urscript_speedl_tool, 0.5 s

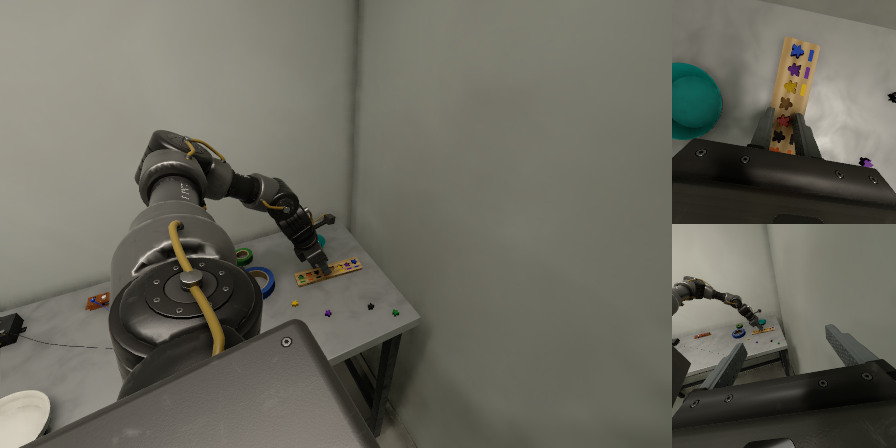R 357 228 39, -23 20 95, 96 -9 26, 110. L -32 649 653, 36 92 14, 37 0 -93, 26. Camera 674, 0 60 80, 100 0 0

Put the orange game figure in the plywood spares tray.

speedl(in_tool([0.000, 0.000, 0.000, 0.00, 0.00, 0.00]), a=5) # right
rq_move(0) # right
speedl(in_tool([-0.002, 0.040, -0.050, 0.04, -0.02, -0.09]), a=5) # left
rq_move(194) # left
